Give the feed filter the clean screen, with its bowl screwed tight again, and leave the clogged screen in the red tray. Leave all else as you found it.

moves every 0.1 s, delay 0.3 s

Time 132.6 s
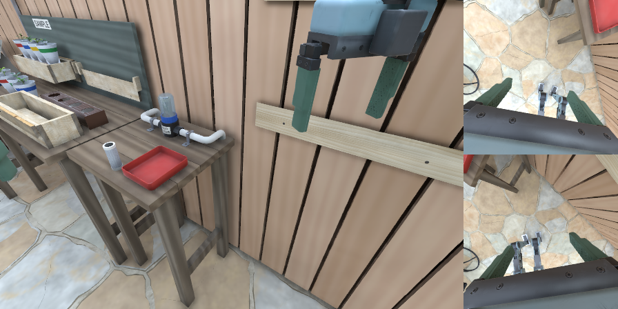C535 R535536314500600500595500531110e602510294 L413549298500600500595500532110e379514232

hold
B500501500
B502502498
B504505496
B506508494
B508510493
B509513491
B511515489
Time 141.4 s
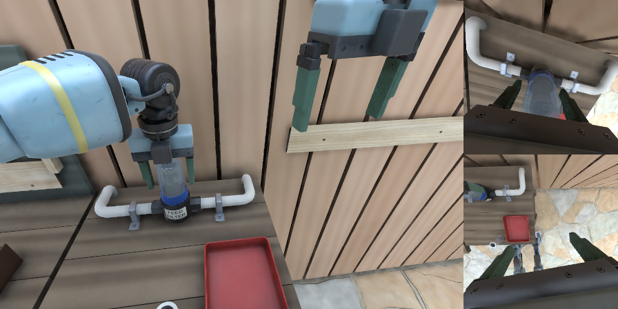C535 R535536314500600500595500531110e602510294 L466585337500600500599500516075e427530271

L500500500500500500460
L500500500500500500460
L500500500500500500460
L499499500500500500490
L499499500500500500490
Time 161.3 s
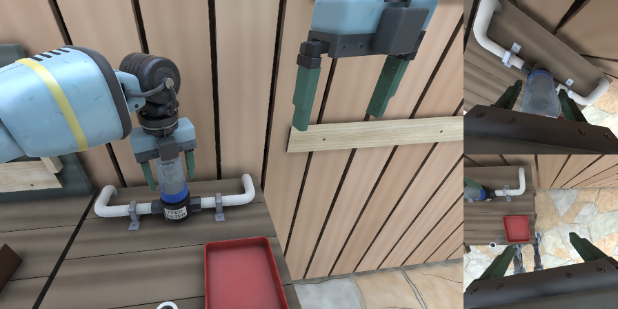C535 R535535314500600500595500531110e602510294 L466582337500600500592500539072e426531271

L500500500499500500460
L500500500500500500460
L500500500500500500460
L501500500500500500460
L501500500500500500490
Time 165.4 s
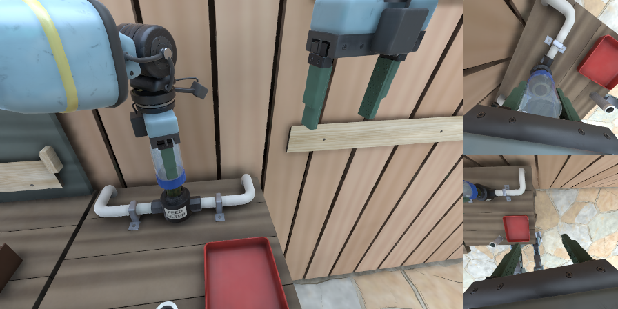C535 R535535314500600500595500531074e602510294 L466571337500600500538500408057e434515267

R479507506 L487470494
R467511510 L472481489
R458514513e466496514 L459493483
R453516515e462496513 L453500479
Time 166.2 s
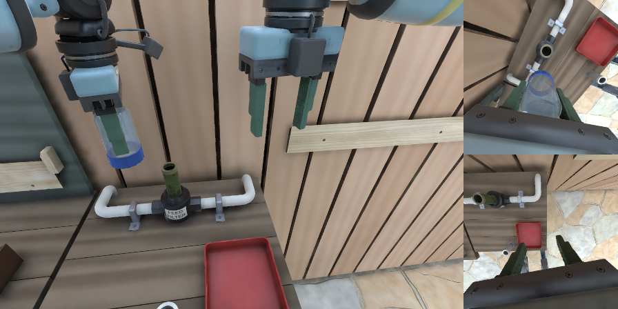C535 R514543321501600500595499531060e587509300 L448554329500600500538500408057e421504259

R453516514 L458500482
R454516515 L468500486
R454516515 L479500490
R454516515 L490500495
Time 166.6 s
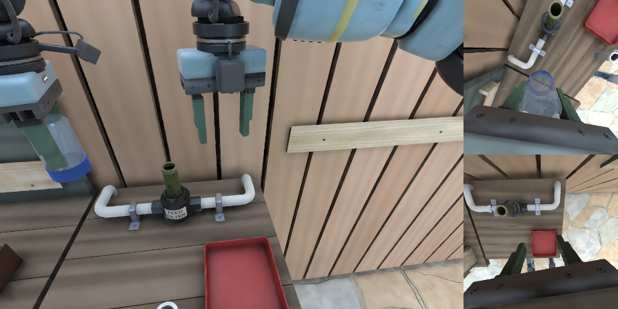C535 R494550327501600500595499531060e568510305 L428553320500600500538500408057e402505250

R455517514
R465523511 L500500500
R478528507
R491526504
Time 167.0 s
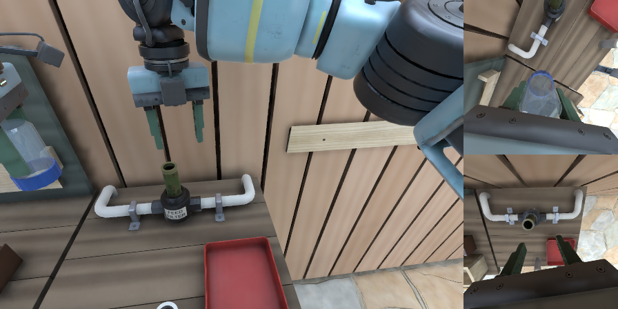C535 R474556334501600500595499531060e546515305 L420553317500600500538500408057e395506244

R497520501500500501500
R500511500
hold
hold
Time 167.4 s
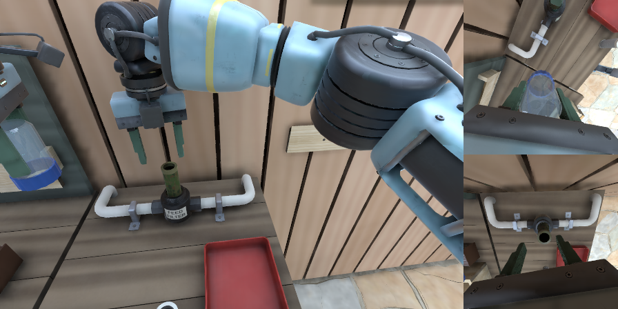C535 R466567337501600500595499531060e534522304 L420553317500600500538500408057e395506244

hold
R503509501e505501502
R505518501e509504504
R505524502
R504525501
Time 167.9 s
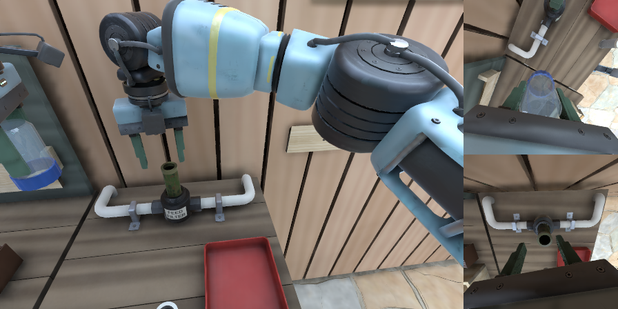C535 R466569337500600500595500531060e535523305 L420553317500600500538500408057e395506244

R502522501
R500517500
R500509499
R500503500
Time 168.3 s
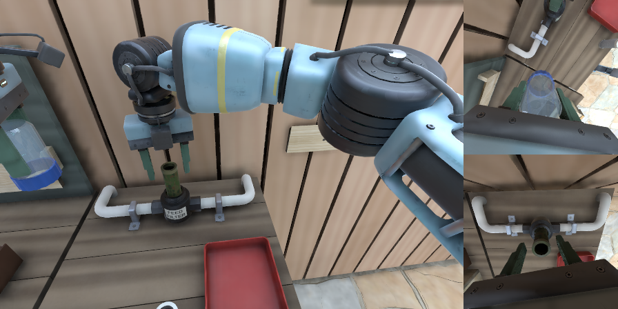C535 R468578337500600500595500531060e538526307 L420553317500600500538500408057e395506244

hold
R500500500
R500500500500500500471
R500500500
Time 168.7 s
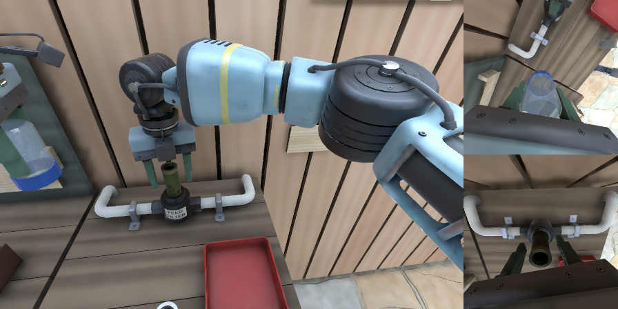C535 R468583337500600500595500531060e539529308 L420553317500600500538500408057e395506244

hold
hold
R500498500
R500489500
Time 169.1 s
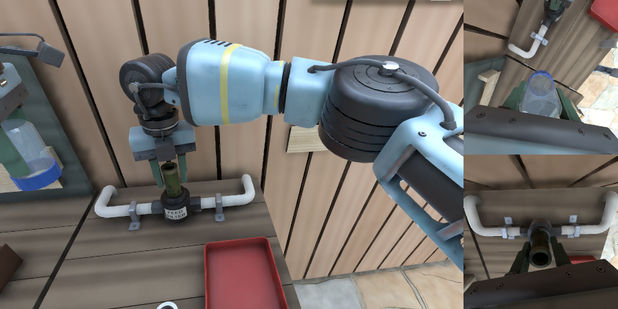C535 R468583337500600500595500531033e539529308 L420553317500600500538500408057e395506244

R501477499
R504470496
R509471491
R521481481
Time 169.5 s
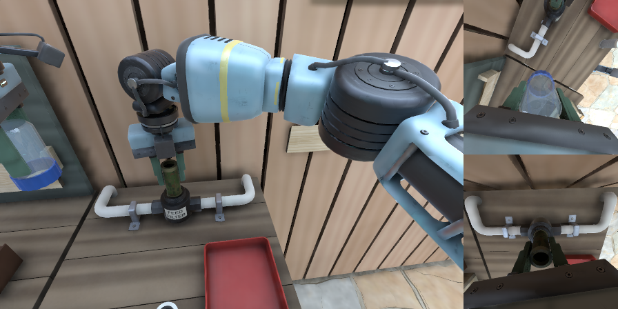C535 R468580337500600500595500531033e539528307 L420553317500600500538500408057e395506244

R532492471e544486505
R539498465e549488504
R541500463e548492502
R541501463e545492499
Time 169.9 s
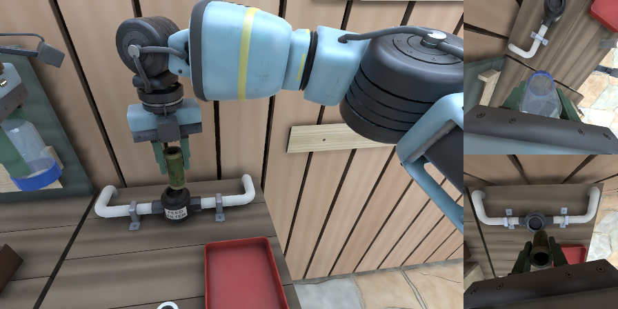C535 R474570331500600500595500531033e545522307 L420553317500600500538500408057e395506244

R541501463e542494497
R541500462e542496495
R540501463e540497493
R536508467
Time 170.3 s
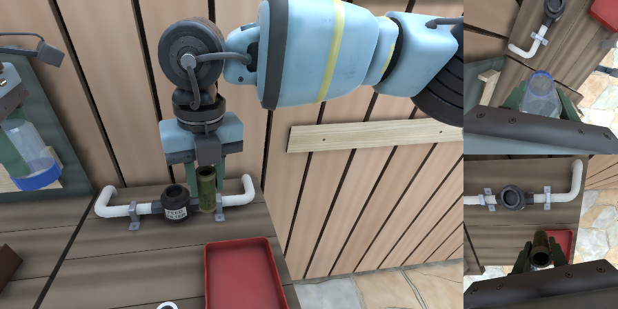C535 R491570315500600501595500531033e565517308 L420553317500600500538500408057e395506244

R530517473
R518527483
R507533494
R501532499
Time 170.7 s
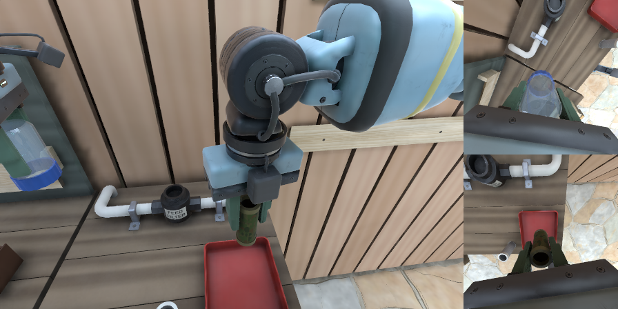C535 R507572300500600500595500531033e582516305 L420553317500600500538500408057e395506244

R500525500e499510504
R500514500
hold
hold
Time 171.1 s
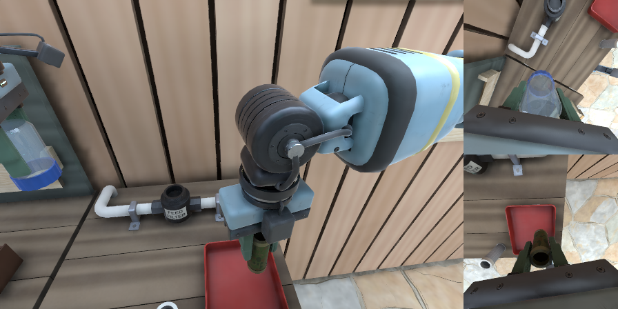C535 R510585297500600500595500531033e586523306 L420553317500600500538500408057e395506244

R500500500
R500501500
R500509500
R500518500
R500521500
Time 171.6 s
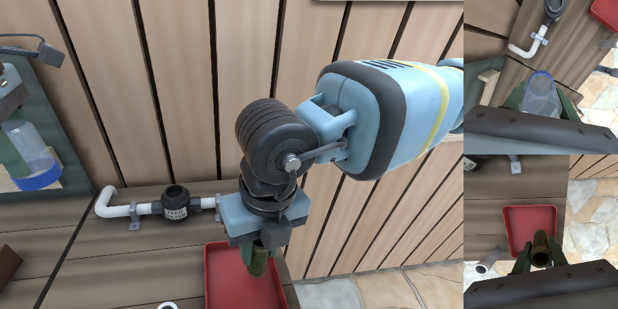C535 R510588297500600500595500531033e586524307 L420554317500600500538500408057e395506244

R500518500
R500515500
R500514499
R500509500
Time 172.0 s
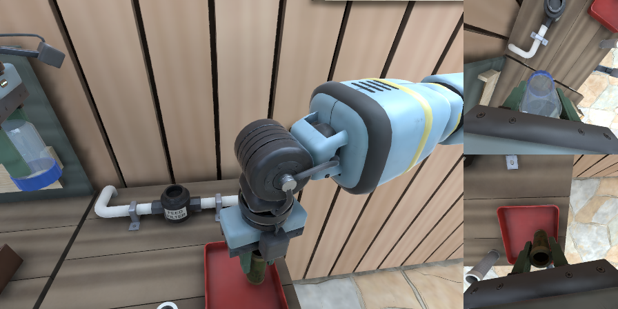C535 R510595298500600500595500531033e585527308 L420554317500600500538500408057e395506244

Re500499500
hold
hold
R501502500500500500527
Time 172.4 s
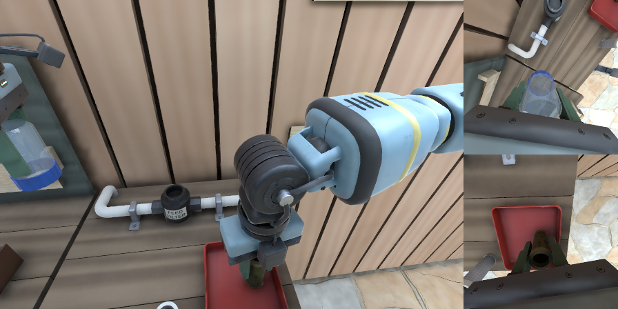C535 R510599298500600500595500531033e585530309 L420553317500600500538500408057e395506244

hold
R500501500
hold
R500499500
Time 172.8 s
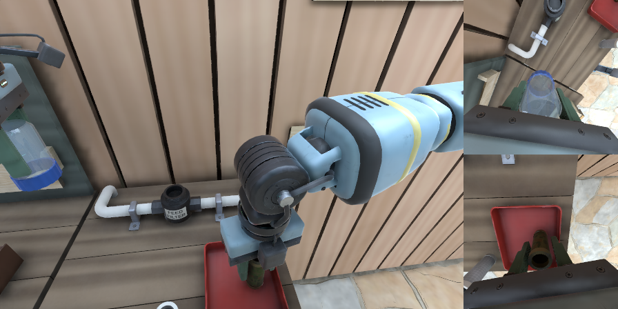C535 R510599297500600500595500531048e584529309 L420554317500600500538500408057e395506244

R500490500
R500478500
R500469500
R500464500
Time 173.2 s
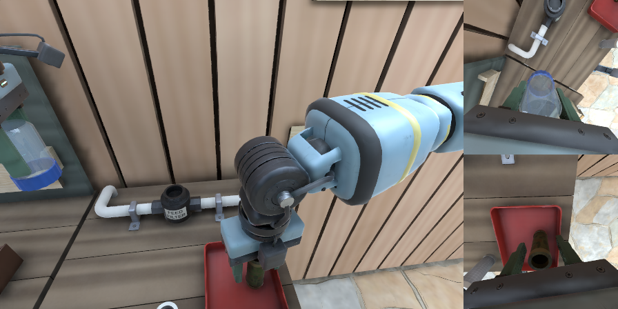C535 R510599297500600500595500531060e584529309 L420553317500600500538500408057e395506244

R498461499e500479493
R495462497e497477493
R482472489
R468485480
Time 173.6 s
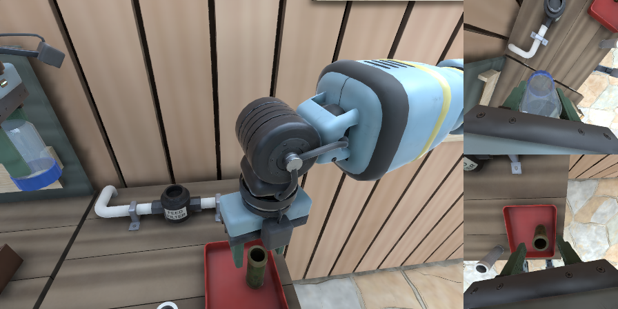C535 R510585297500600500595500531060e586524307 L420553317500600500538500408057e395506244

R459495474
R457498473e450489500
R457500473e449489496
R457501473e450492494
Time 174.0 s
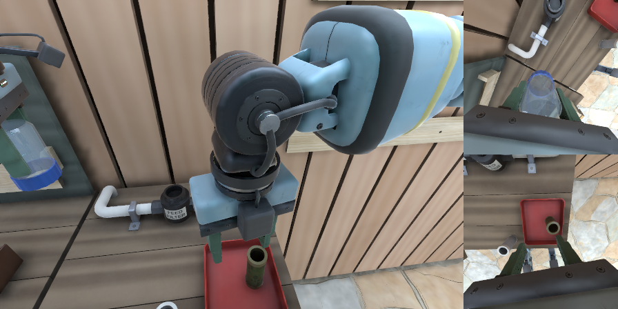C535 R500575292500600500595500531060e578516306 L420553317500600500538500408057e395506244

R464509477
R473518483
R486522491
R496520498
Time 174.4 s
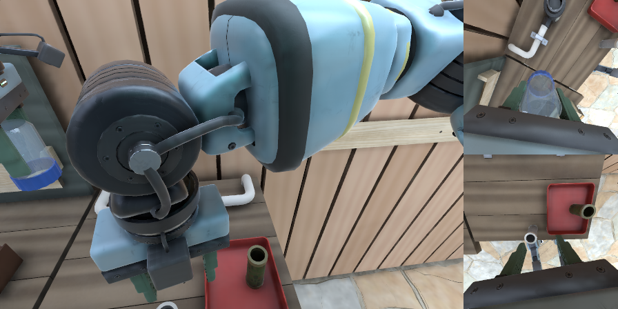C535 R481575280500600500595500531060e556512305 L420553317500600500538500408057e395506244

R500512500
hold
hold
hold
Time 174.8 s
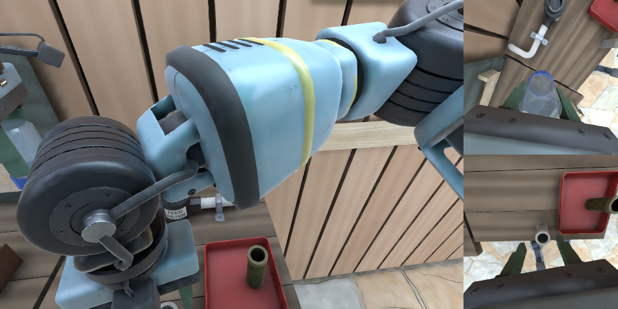C535 R476583277500600500595500531060e546515305 L420553317500600500538500408057e395506244

R501510501
R502520501
R503526501e498509503
R502526500
R501523500
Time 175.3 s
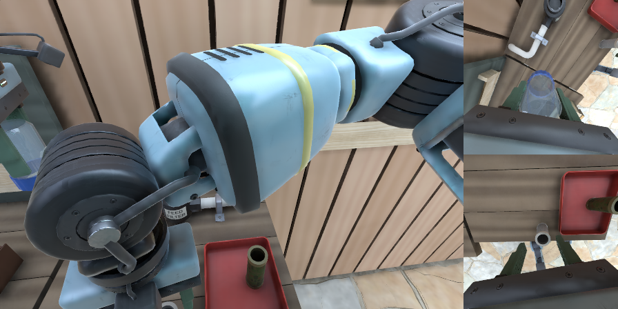C535 R476585277500600500595500531060e546517306 L420553317500600500538500408057e395506244

R500519500
R500511500
hold
hold
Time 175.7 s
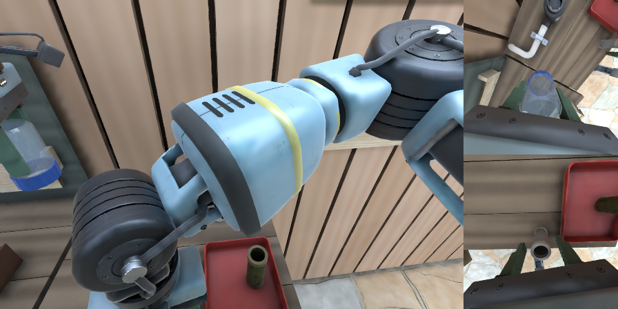C535 R477596277500600500595500531060e545521307 L420553317500600500538500408057e395506244

hold
R500499500500500500471
hold
hold
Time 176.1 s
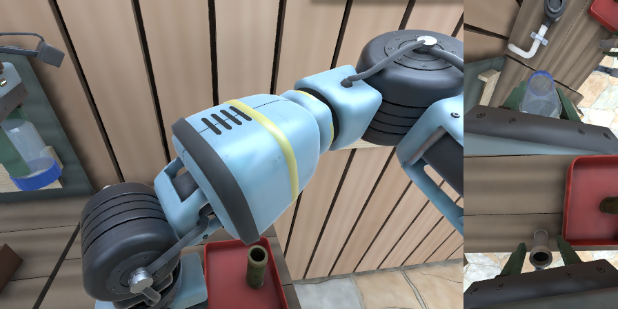C535 R477599277500600500595500531060e544523308 L420553317500600500538500408057e395506244

hold
hold
hold
R500494500
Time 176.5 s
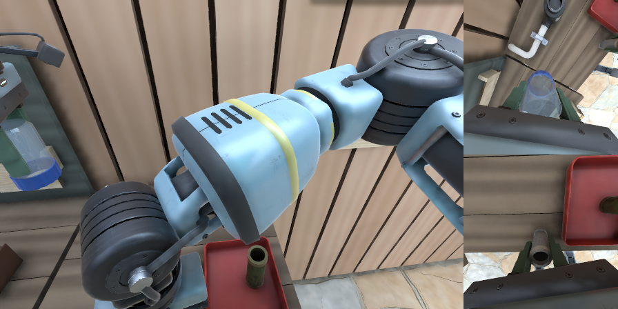C535 R477598277500600500595500531032e544523308 L420553317500600500538500408057e395506244

R500484500
R500473500
R500465500e506481494
R500462500e507479493
R500461500
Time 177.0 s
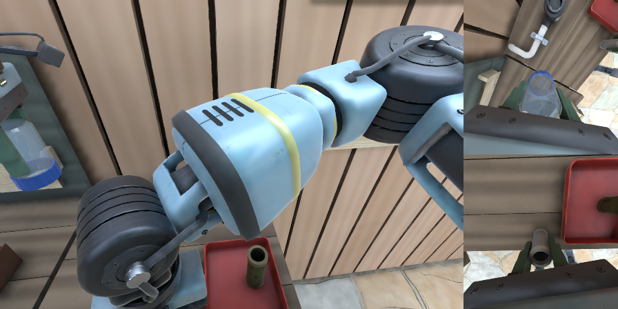C535 R477595277500600500595500531032e545521307 L420553317500600500538500408057e395506244

R500463505
R498468513
R496478524
R494490535e503502502
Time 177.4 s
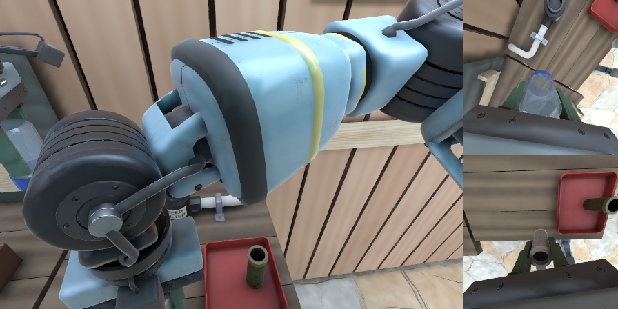C535 R477579277500600500595500531032e548513305 L420553317500600500538500408057e395506244

R493498542e502505503
R492501543
R492501543
R492500543
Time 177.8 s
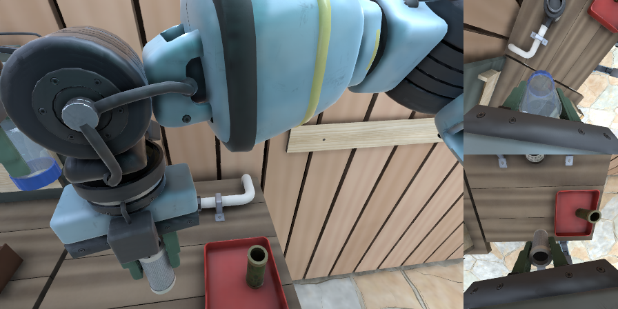C535 R476570287500600500595500531032e550512305 L420553317500600500538500408057e395506244

R493500543
R493500542
R492500543e488507500
R492500543e485504498
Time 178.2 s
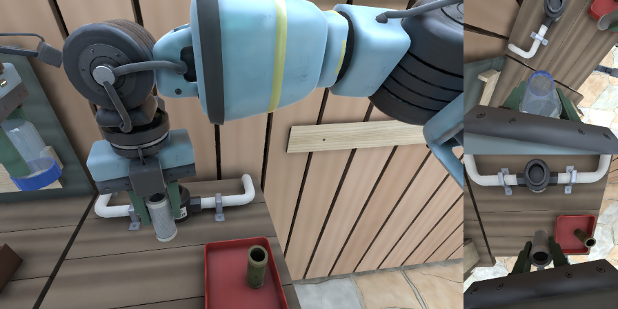C535 R473570306500600500595500531032e549516306 L420553317500600500538500408057e395506244

R492501541e483507498
R493504539
R495510530
R497515516
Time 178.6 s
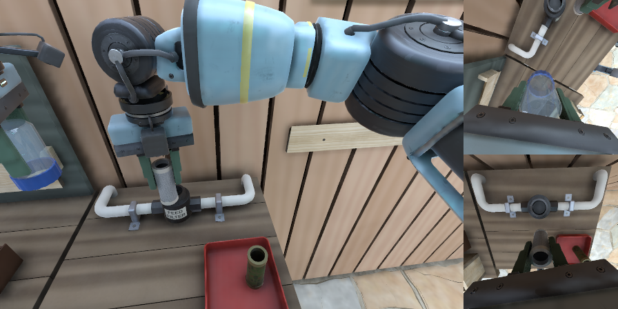C535 R470570324500600499595500531032e544519306 L420553317500600500538500408057e395506244

R498515504
R499509500
R500504500
R501502500
